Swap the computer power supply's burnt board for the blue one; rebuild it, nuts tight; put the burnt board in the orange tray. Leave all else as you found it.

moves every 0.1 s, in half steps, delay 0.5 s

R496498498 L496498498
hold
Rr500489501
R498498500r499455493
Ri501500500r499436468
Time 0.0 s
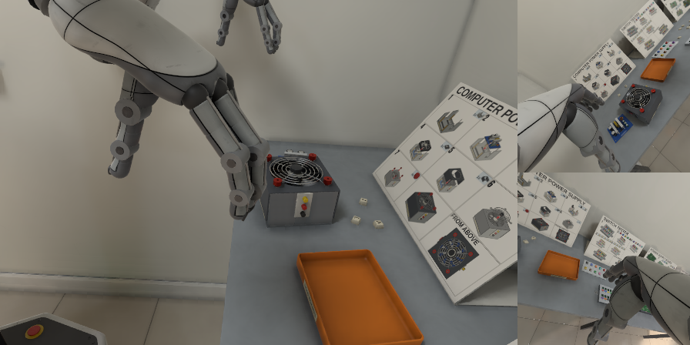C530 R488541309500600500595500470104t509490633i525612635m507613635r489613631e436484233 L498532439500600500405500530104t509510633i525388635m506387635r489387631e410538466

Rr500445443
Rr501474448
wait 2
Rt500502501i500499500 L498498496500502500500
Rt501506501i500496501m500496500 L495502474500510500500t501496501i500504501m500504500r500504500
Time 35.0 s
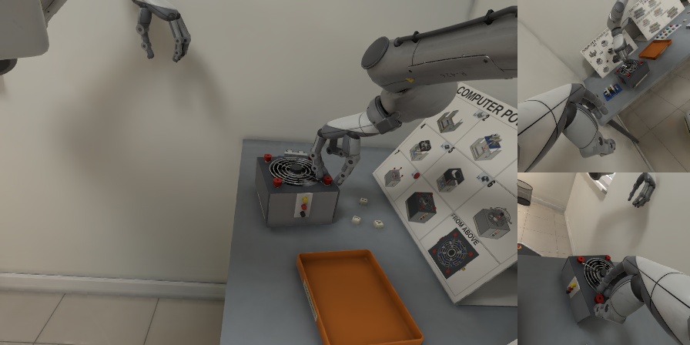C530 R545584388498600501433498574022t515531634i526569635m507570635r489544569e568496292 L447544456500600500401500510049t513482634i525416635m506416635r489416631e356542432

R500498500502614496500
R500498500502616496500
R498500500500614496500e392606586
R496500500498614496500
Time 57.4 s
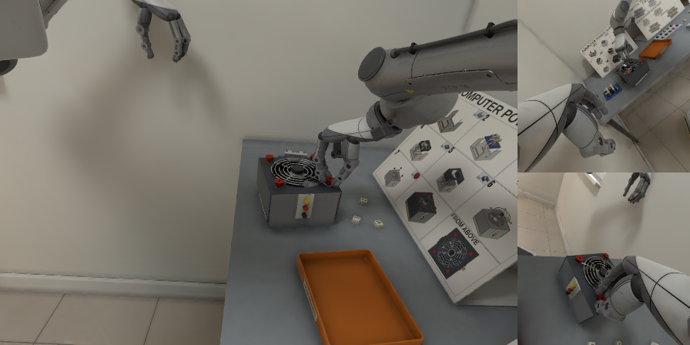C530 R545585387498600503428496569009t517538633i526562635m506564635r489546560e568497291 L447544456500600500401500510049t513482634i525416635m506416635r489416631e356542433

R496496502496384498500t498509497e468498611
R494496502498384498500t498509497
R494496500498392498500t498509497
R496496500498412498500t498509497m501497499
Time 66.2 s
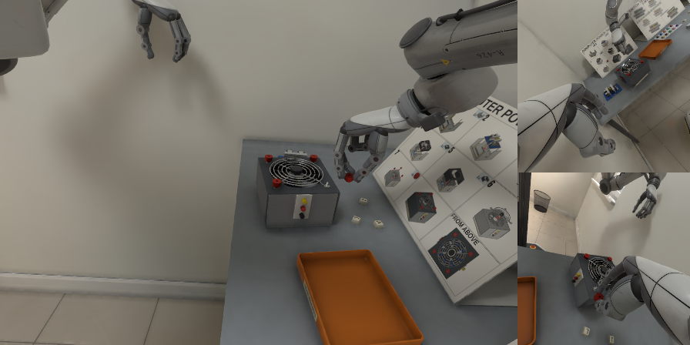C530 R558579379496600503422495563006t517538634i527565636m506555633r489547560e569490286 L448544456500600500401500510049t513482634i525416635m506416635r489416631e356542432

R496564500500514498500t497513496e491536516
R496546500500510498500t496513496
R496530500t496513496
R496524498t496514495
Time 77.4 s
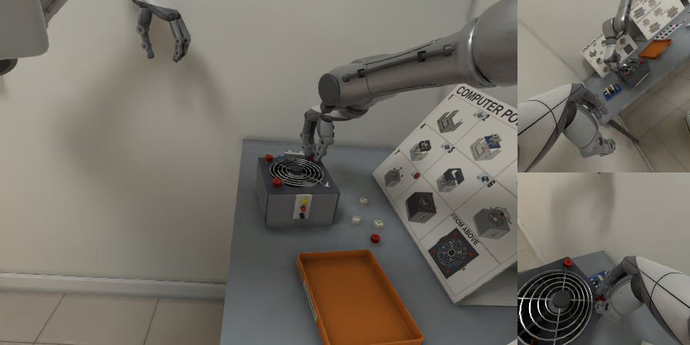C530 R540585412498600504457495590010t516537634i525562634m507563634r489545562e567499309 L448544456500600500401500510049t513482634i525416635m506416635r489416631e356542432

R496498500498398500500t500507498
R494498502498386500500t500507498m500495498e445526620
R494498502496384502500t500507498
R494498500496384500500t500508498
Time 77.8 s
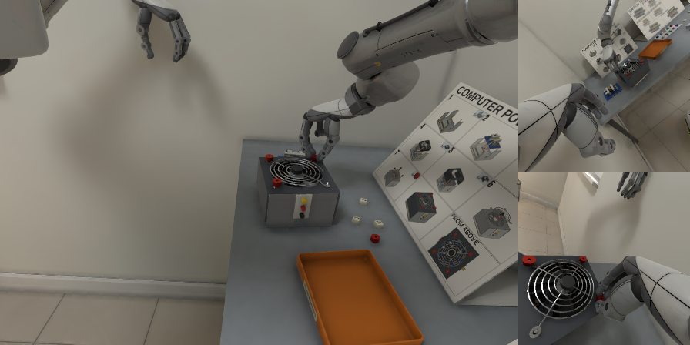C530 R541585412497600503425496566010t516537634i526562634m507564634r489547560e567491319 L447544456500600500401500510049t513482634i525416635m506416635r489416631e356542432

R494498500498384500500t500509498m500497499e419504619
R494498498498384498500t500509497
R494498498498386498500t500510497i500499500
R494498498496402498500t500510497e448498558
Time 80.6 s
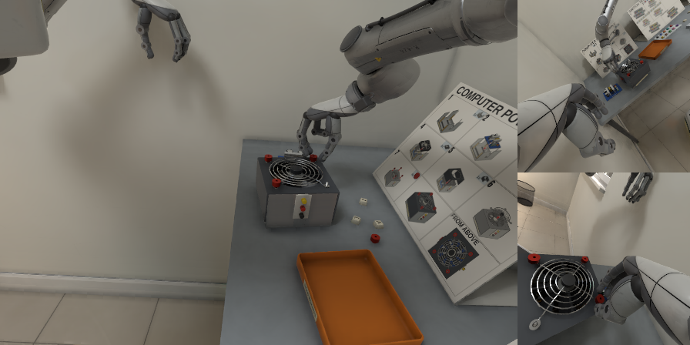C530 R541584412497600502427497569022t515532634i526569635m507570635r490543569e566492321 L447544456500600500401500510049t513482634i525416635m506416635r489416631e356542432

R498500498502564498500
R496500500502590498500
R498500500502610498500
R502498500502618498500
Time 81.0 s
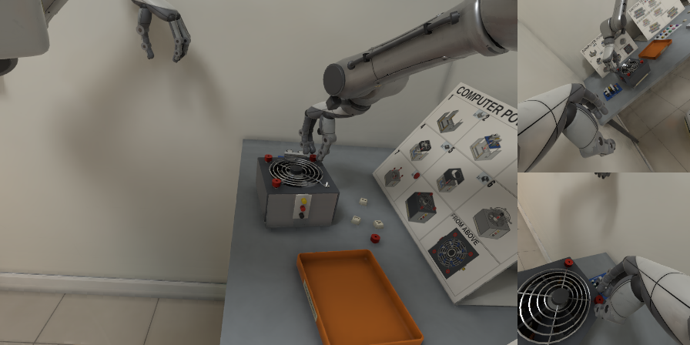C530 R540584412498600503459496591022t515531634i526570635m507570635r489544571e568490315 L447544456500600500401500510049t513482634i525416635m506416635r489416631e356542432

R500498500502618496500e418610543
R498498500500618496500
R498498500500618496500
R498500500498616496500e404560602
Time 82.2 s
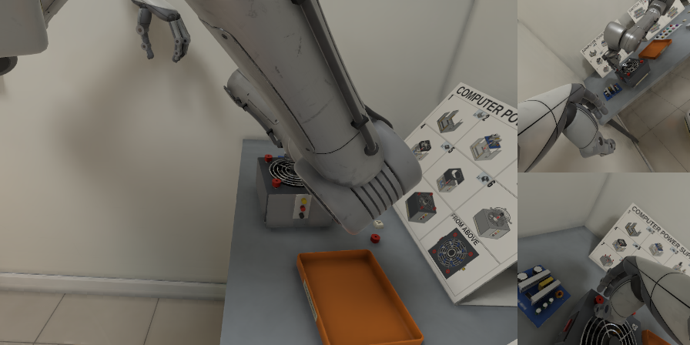C530 R540584412504600501599496513022t515531634i526570635m507570635r489544571e531545322 L447544456500600500401500510049t513482634i525416635m506416635r489416631e356542432

R500502498502494500500t501504500i500495500m500495500
R500500496502492500500t500501500i500499500m500499500
R500498496500490500500t500504499i499498499m500499499r500500499
R500500498500474500500t501509497i499497498m500497498r500500497
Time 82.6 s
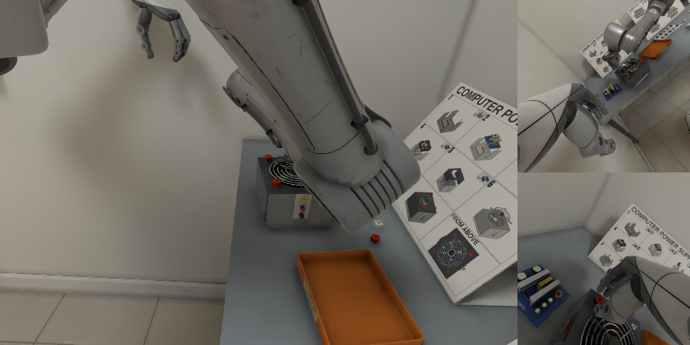C530 R540584412504600500599496513020t516533634i526568635m507568635r489544571e531545322 L447544456500600500401500510049t513482634i525416635m506416635r489416631e356542432

R502500498500450500500t501510497i499496498e546476460
R502498496500424500500t501510497i499495499m499496499r500500497
R504498496500402500500t500510497i499496499r500500497e581440425
R502500496502390502500t500510497r500500497
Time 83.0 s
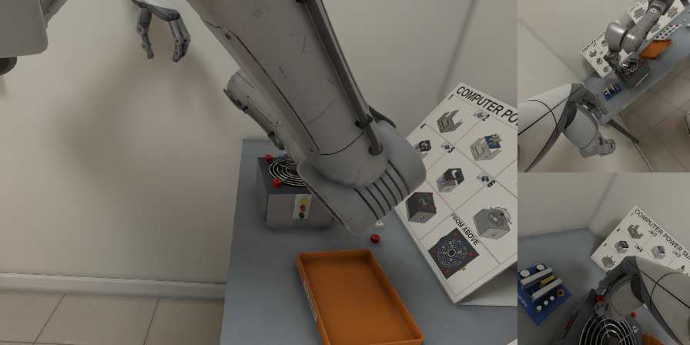C530 R540584412505600501598495519013t516535634i526564636m507564635r489544571e532545321 L447544456500600500401500510049t513482634i525416635m506416635r489416631e356542432

R502500496502384502500t500510497m500498499r500500497e585406437
R502500498502382502500t500510497r500501497
R500500498500384504500t500509498r500501497
R500498498502404504500t500509498r500501497
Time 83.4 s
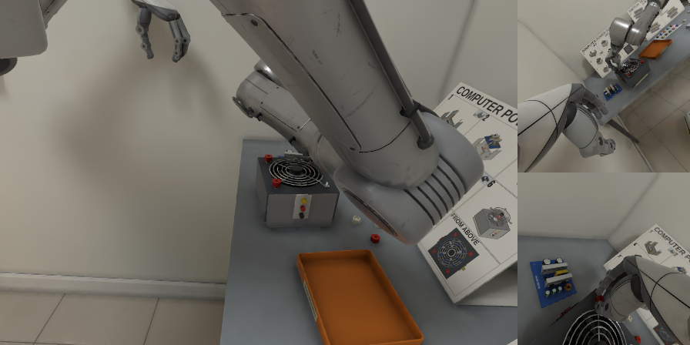C530 R540584413505600501582495557010t516536634i525563635m506562634r489544567e540540313 L447544456500600500401500510049t513482634i525416635m506416635r489416631e356542432

R502496498502432504500t500509498r500501498
R500498498500450504500t499509497r500501498e530402551
R498498498500456502500t499509497r500501499
R500500498500456502500t499509497r500501499
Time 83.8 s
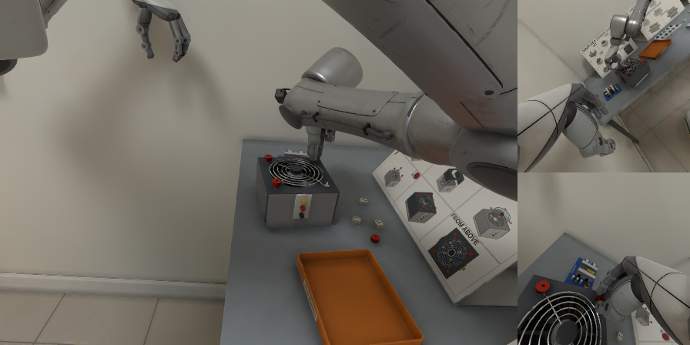C530 R540585412503600504514496599010t516537633i525563635m506562634r489544563e557522302 L448544456500600500401500510049t513482634i525416635m506416635r489416631e356542432

R504500498500458500500t499507498i500496499e505408580
R504498498498458500500t498506498i500497499m501498499
R498498498498456500500t498506498i499494498
R494496498498454502500t498507498m500497499
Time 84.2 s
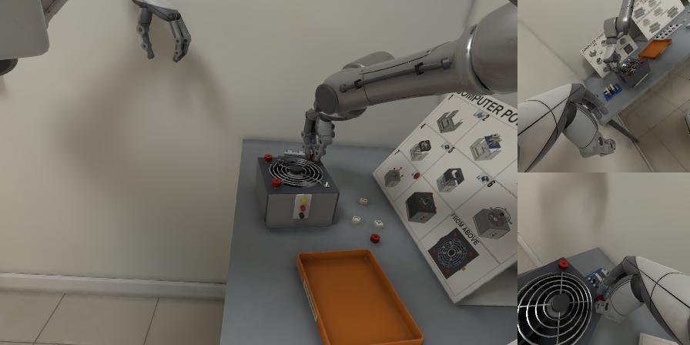C530 R540585412499600504466496594010t516537634i525563635m506562634r489546561e566500308 L448544456500600500401500510049t513482634i525416635m506416635r489416631e356542432

R496498498498454502500t498508498e485546517
R496498498498446500500t498509498
R496498498498420500500t498509497e469540563
R496500498498398500500t498509497
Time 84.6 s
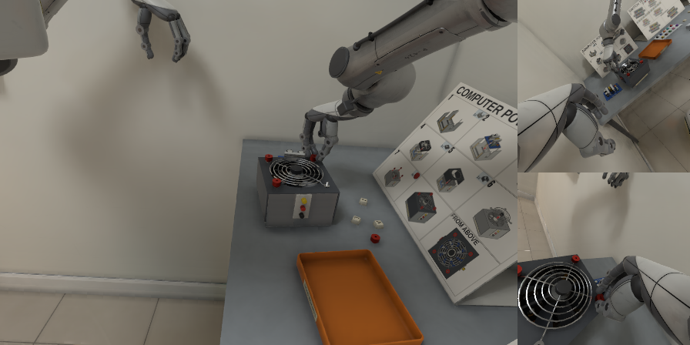C530 R541585412498600504439495579010t516538633i526564635m507562634r489546560e568483321 L447544456500600500401500510049t513482634i525416635m506416635r489416631e356542432

R498498500500386500500t498509497e441532616
R498498500498384500500t498509497
R498498498498386498500t498509498e425510623
R496498498498386496500t498509497
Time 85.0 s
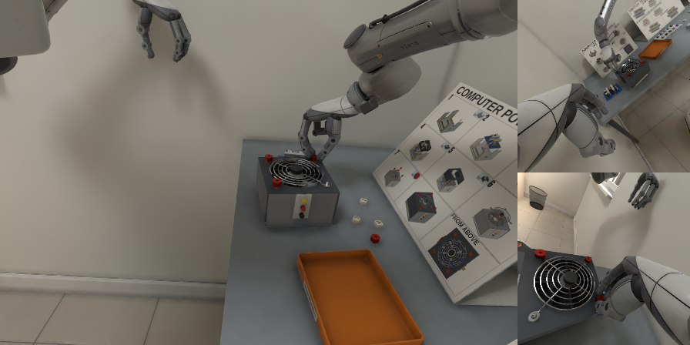C530 R541585412497600503414496551010t516537634i526563635m506562634r489546560e566491324 L448544456500600500401500510049t513482634i525416635m506416635r489416631e356542432

R498498498498384496500t498510498
R498500498498390496500t498510497e435500573
R498500498498410496500t498510497m500499500
R500498496498436496500t498510497
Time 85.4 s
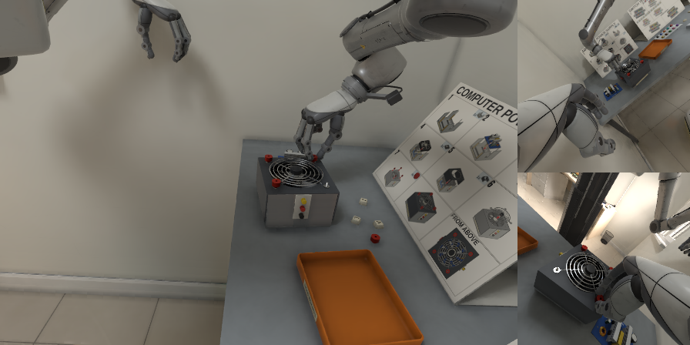C530 R540585412494600500404494473010t516537634i526563635m506561634r489546560e556497343 L448544456500600500401500510049t513482634i525416635m506416635r489416631e356542432

R500498496498466496500t498510497
Rt497510497
Rt497510497
Rt497510497
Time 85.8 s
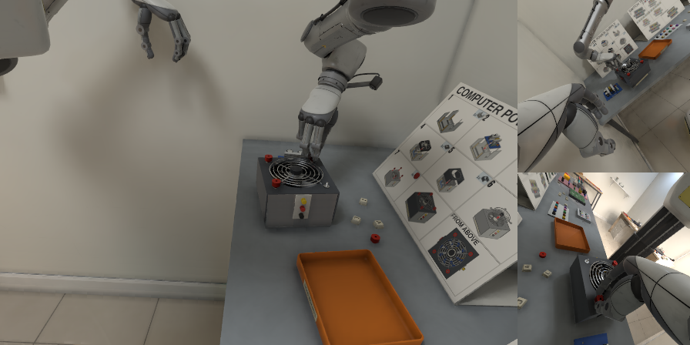C530 R540584413496600497451495413009t516536634i526563635m506561634r489546560e543497360 L447544456500600500401500510049t513482634i525416635m506416635r489416631e356542432

R500498496502506498500t498506498i499497499
R500496496502518500500t500501500i500499500m500499500
R502494496500540500500t500499500i500501500m500501500
R502494496500574500500e515502485
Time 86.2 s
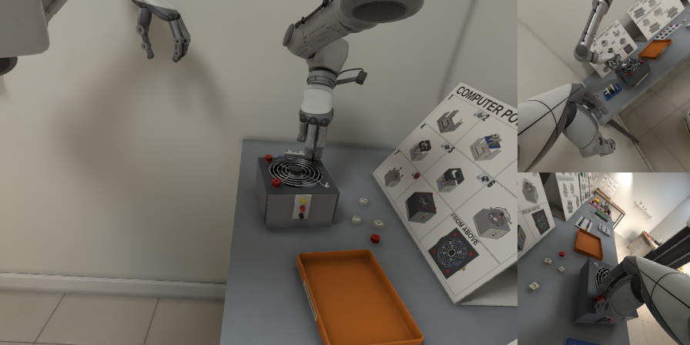C530 R540584412498600495471495404009t516537634i526563635m506561634r489546560e540497364 L447544456500600500401500510049t513482634i525416635m506416635r489416631e356542432

R500496496500600500500t500499500i500501500m500502500
R502498496502612500500t500499500i500502500m500502500
R502498494502614500500t499496500i500504500m500504500e563500416
R504496494502616502500i500504500m500504500
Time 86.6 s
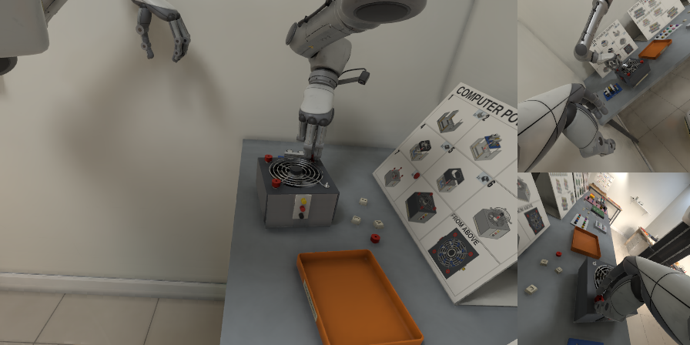C530 R540584412498600496463495407010t516536634i526563635m506561635r489546560e541497363 L447544456500600500401500510049t513482634i525416635m506416635r489416631e356542432

R502496496502614502500r500500501e562492392
R502498496502614502500i500502500m500504500r500498505
R500496496504610502500r500497507e550470400
R500498496504598500500i500502500m500503500r500497507
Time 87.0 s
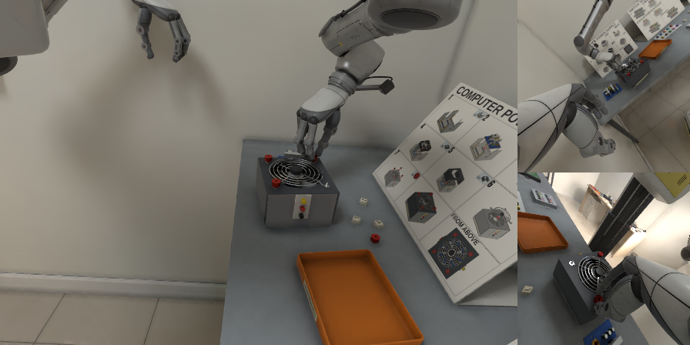C530 R540584413497600498412496454014t516534634i526565635m506563634r489546560e548497354 L447544456500600500401500510049t513482634i525416635m506416635r489416631e356542432

R500498498504584500500m500501501r500499506
R496498498504568500500r500500504
R494496498504538502500
hold
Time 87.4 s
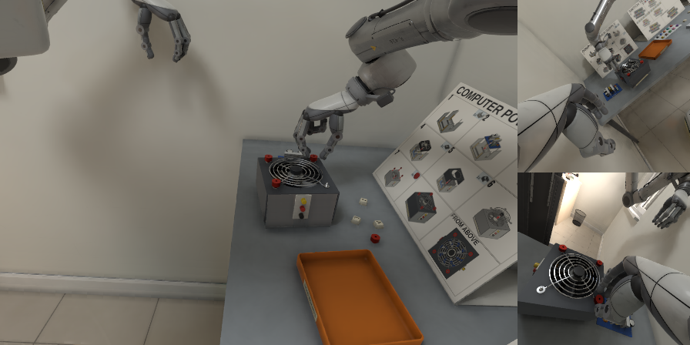C530 R540584413496600500406497533021t515531634i526569635m506568634r489545563e561495333 L447544456500600500401500510049t513482634i525416635m506416635r489416631e356542432

R498498496502502500500r500500501
hold
hold
R496498498
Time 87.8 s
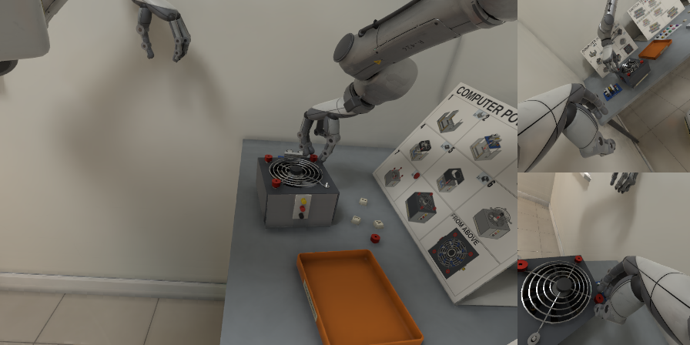C530 R541584412498600502437497578023t515531634i526570635m506570635r489543570e567485323 L447544456500600500401500510049t513482634i525416635m506416635r489416631e356542432

Re499530482
Re497558466
Re494572460
Re487576463
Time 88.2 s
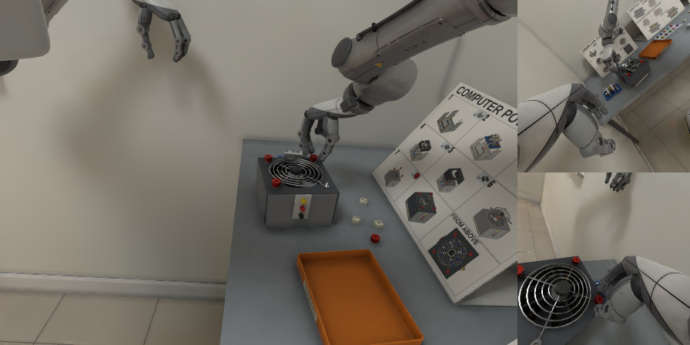C530 R541584412497600503439496579023t515531634i526570635m506570635r489543571e568483322 L448544456500600500401500510049t513482634i525416635m506416635r489416631e356542432

R498498498502500500500e483578467
Re479578471
R498500500e473580475
Re469578481
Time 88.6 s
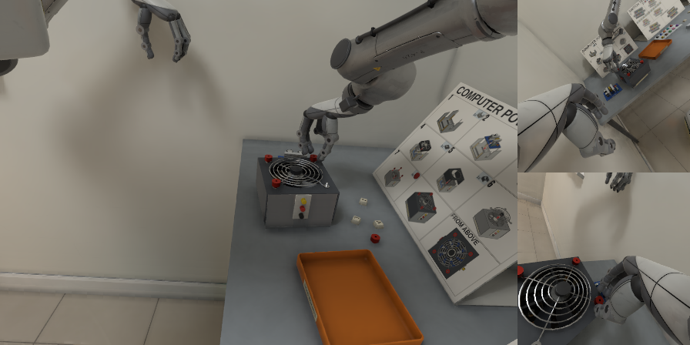C530 R540584412497600503439496579023t515531634i526570635m506570635r489543571e568488318 L447544456500600500401500510049t513482634i525416635m506416635r489416631e356542432

R500500498e469570487
Re478544495
hold
hold
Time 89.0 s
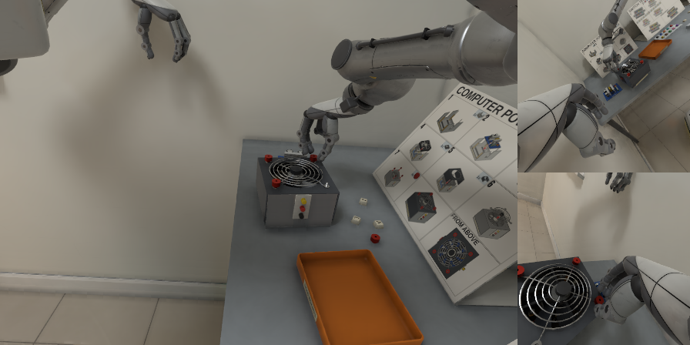C530 R540584412497600504439495579023t515531634i526570635m506570635r489543571e565503310 L447544456500600500401500510049t513482634i525416635m506416635r489416631e356542432

hold
R498500498500498500500t500503500i500498500m501497500
R498502498500496500500t501504500i500497500m501495500
R498502498500494500500t501504500i500497500m500495500
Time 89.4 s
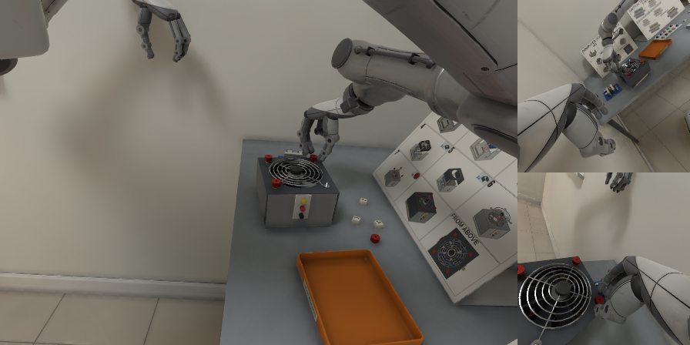C530 R540584412497600504439495579023t515531634i526570635m506570635r489543571e559517307 L447544456500600500401500510049t513482634i525416635m506416635r489416631e356542432

R498500498500494500500t501504500i500496500m500495500
R498498498500492500500t500499500i500496500m500495500
R498498500500484500500
R500500500500464500500i500496500m500500499
R500500498500442498500t500501500i500501500m500498499
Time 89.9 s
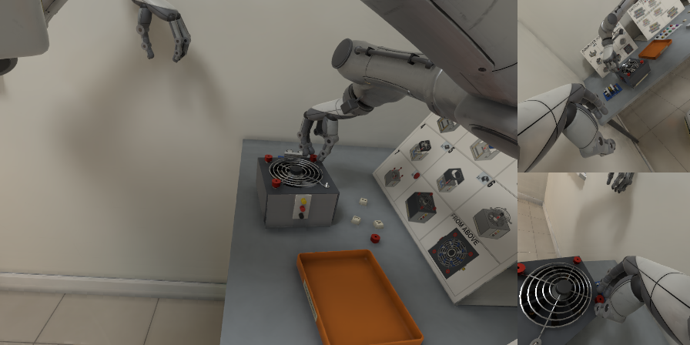C530 R540584412497600504437495578018t516534634i526568635m507566635r489543571e559517307 L448544456500600500401500510049t513482634i525416635m506416635r489416631e356542432

R500498498500424500500t501506499i500499500m499497499r500500499
R498496498498414500500t501510498i499497499m499494498r500500497
R498496498498408500500t501512497i499495499m499494498
R498496498498406500500t501510497i499496498r500500497
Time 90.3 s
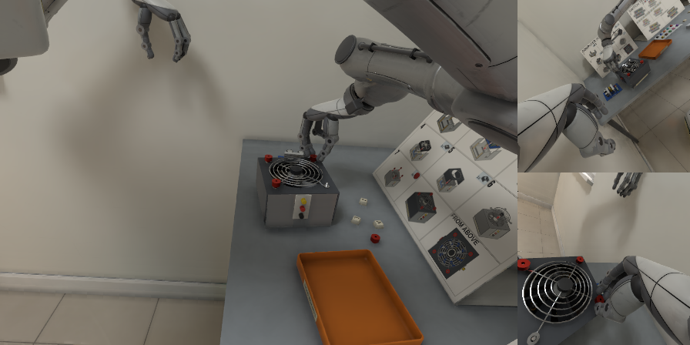C530 R540585412497600504427495568014t516533634i526564635m507562636r489543571e559516311 L447544456500600500401500510049t513482634i525416635m506416635r489416631e356542432

R498496498498406500500t501511497i499495498m500494498r500500497
R498496498498406498500t500510497r500500497
R498496498498406498500t500510497r500500497e446476602
R498496498498408498500t500510497r500501497
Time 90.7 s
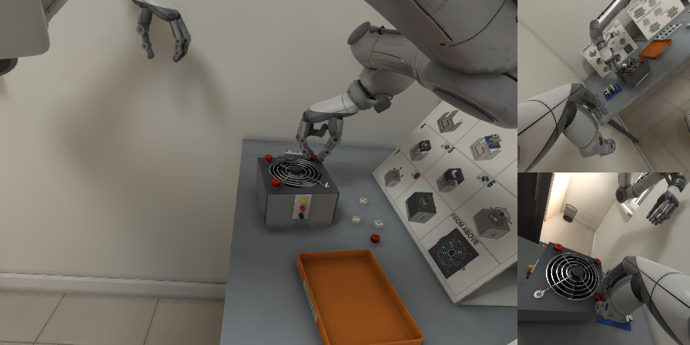C530 R540585412495600502401495516010t516536634i525563635m506560635r489544569e556513328 L448544456500600500401500510049t513482634i525416635m506416635r489416631e356542432

R498496496498420496500t500510497r500501497
R498496496498436496500t500510497r500501497e470476553
R500498496498462498500t500510497
Rt500511497r500501498
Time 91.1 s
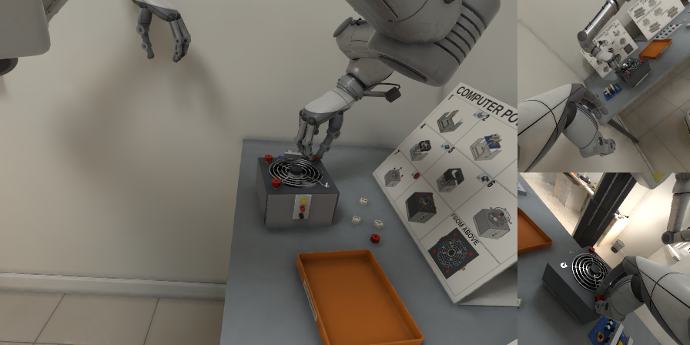C530 R540585413495600500409495458009t516536634i525563635m506560635r489544566e550510344 L447544456500600500401500510049t513482634i525416635m506416635r489416631e356542432

Rt499509498i499496499m500496498
R500496496500500498500t499507498i499497499m500497498r500502499
Rt499507498
Rt499507498
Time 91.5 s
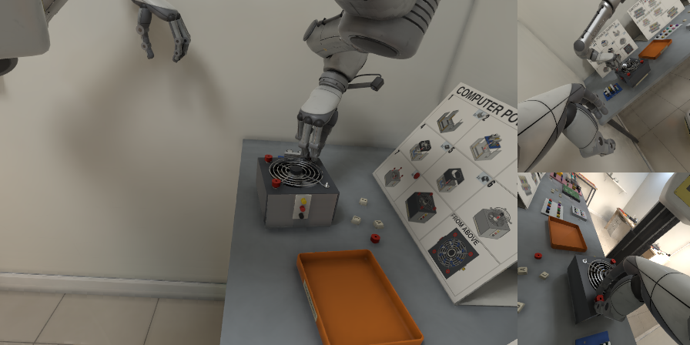C530 R540585413496600497443495418009t516536634i525563635m506559635r489545562e543506357 L447544456500600500401500510049t513482634i525416635m506416635r489416631e356542432

R500498496500502500500t499505498i500497499m500497499
R500494496500516500500t500502500i500499500m500499500
R500492496500534500500t500499500i500501500m500501500
R502492496500564500500e525496469
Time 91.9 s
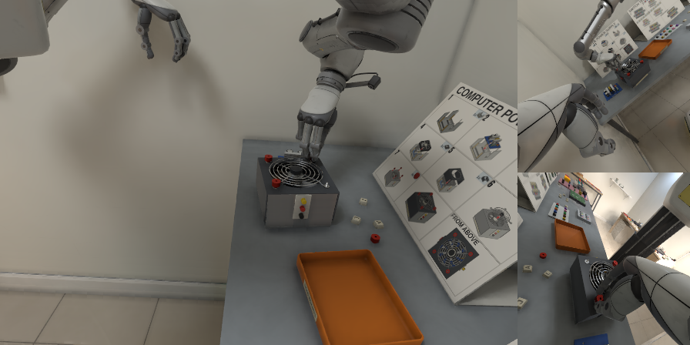C530 R540585413497600496445495417010t516536634i525564635m506560635r489546560e542505358 L447544456500600500401500510049t513482634i525416635m506416635r489416631e356542432

R500496496502590500500t500499500i500501500
R502498494502606500500t500499500i500502500m500501500
R500498494502608502500t499497500i500504500m500503500
R500498494502608502500t499495500i500505500m500508500r500498503e550514392
R500498496502608502500t499497500m500508500r500497507
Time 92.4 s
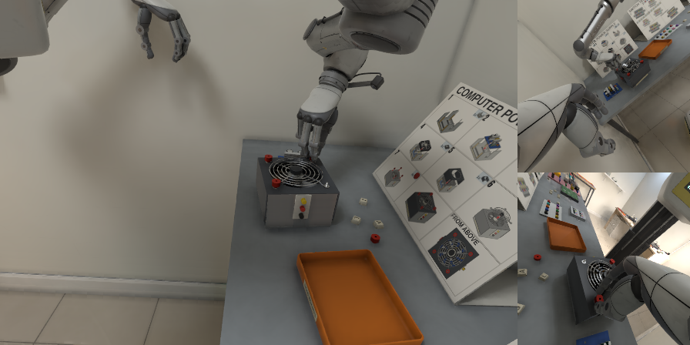C530 R540584413497600496436495424011t516535634i525564635m506561636r489547560e543505357 L447544456500600500401500510049t513482634i525416635m506416635r489416631e356542432

R500498496502608502500r500497507
R500500496504608502500r500499506e530504389
R498500496504604500500r500500504
R496498496504596500500r500500503e502532412
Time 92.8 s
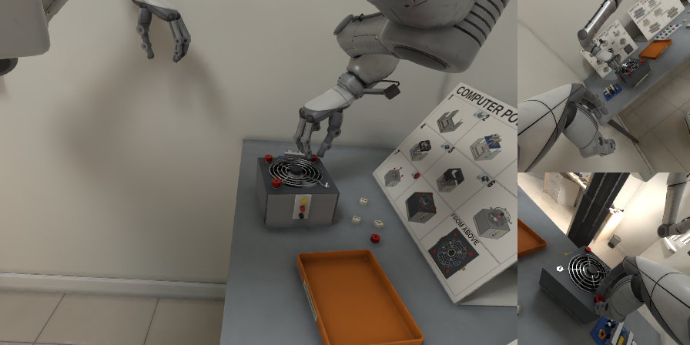C530 R540584413497600499402497483014t516534634i525566635m506562635r489547560e554507340 L448544456500600500401500510049t513482634i525416635m506416635r489416631e356542432

R492498496506594500500r500500502e473576417
R492500498506596500500m501500500e449606430
R494498500504598500500e428622451
R496498500504604498500
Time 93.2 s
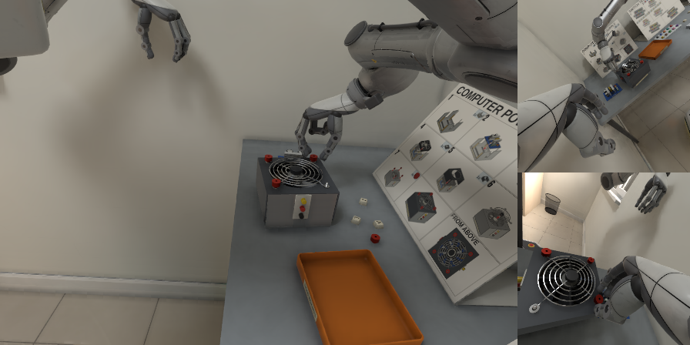C530 R541584413497600501418497557023t515531634i525570635m506570635r489544568e562508317 L447544456500600500401500510049t513482634i525416635m506416635r489416631e356542432

R498498500504608498500
R498498500502610496500
R498500498500610496500e394586558
R496500498500608496500
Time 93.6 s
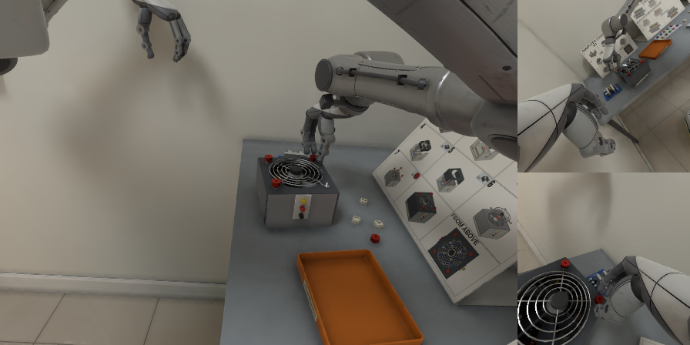C530 R540584412499600503472497596023t515531634i525570635m506570635r489544571e558519301 L448544456500600500401500510049t513482634i525416635m506416635r489416631e356542432

R496500500500608496500
R496500500498608498500e408532604
R496500500498586498500
R496498498498544496500
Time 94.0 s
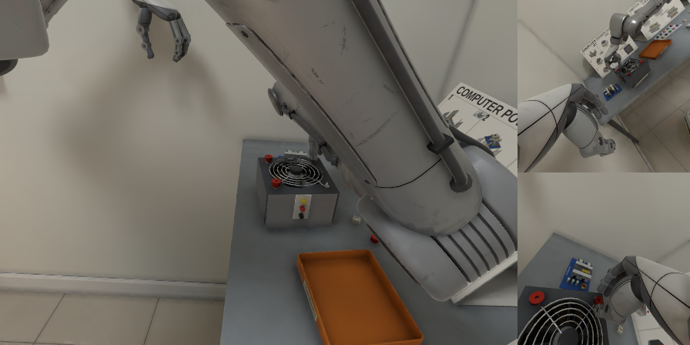C530 R541583412501600504545496589023t515531634i525570635m507570635r489544571e539544300 L447544456500600500401500510049t513482634i525416635m506416635r489416631e356542432

hold
hold
R498500498498500500500
hold
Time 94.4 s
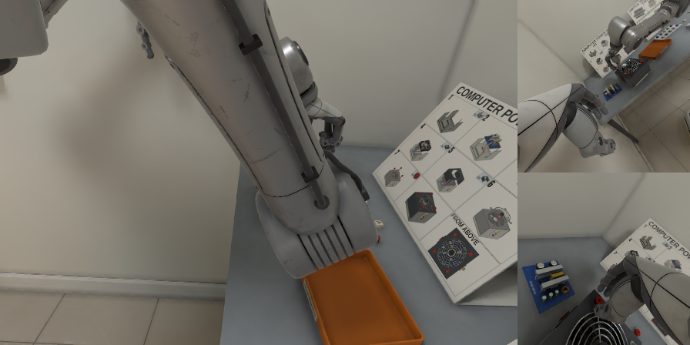C530 R541584412503600502597497524023t515531634i525570635m507570635r489544571e515555321 L447544456500600500401500510049t513482634i525416635m506416635r489416631e357542432

hold
R500500496500498500500t501504500i500498500m500497500
R500504496502496500500t501505500i500496500m500495500
R500504496502494500500t501505500
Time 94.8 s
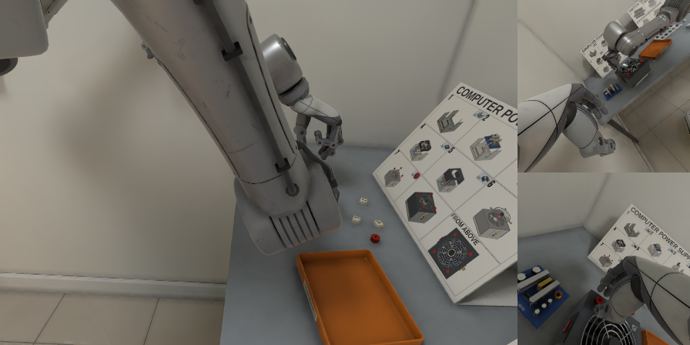C530 R540584412505600501599495513023t515531634i525570635m507570635r489544571e514555322 L447544456500600500401500510049t513482634i525416635m506416635r489416631e356542432

R500500496500494500500t501505500i500496500m500495500
R500498496500492500500t500500499i500496500m500495500
R500498498500484500500t500499500i500496500
R500498498500464500500t500501499m500499499
